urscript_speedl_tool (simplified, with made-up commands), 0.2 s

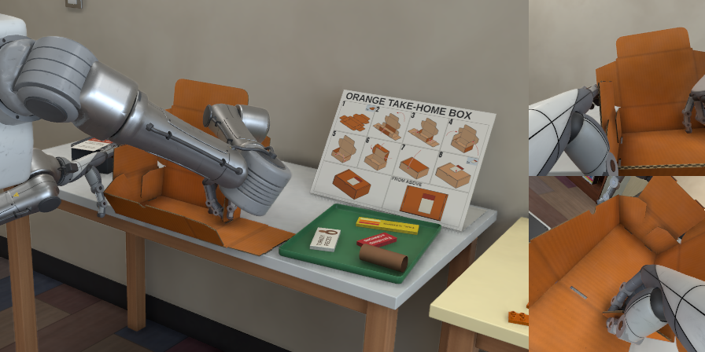R -66 606 1575, 23 97 -11, -81 25 53, 0, tips 17 42 133, 24 56 131, 6 57 130, -14 122 130. L -321 568 1627, 66 71 27, -19 50 -85, 104, tips 6 39 115, 25 -143 111, 6 -143 113, -11 -143 108. Base. Camera 1394, 1 31 95, 100 -4 0

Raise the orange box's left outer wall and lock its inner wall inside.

right: speedl(in_tool([0.000, 0.000, 0.000, 0.00, 0.00, 0.00]), a=5)
right: rq_move(255)
right: set_thumb([0.000, 0.000, 0.000])
right: set_index([0.000, 0.000, 0.000])
right: set_middle([0.000, 0.000, 0.000])
right: set_ring([0.000, 0.000, 0.000])
left: speedl(in_tool([0.015, -0.037, 0.034, 0.00, 0.00, 0.00]), a=5)
left: rq_move(0)
left: set_thumb([0.000, 0.000, 0.000])
left: set_index([0.004, 0.000, 0.005])
left: set_middle([0.000, 0.000, 0.000])
left: set_ring([0.000, 0.000, 0.000])
set_base([0.000, 0.000, 0.00])
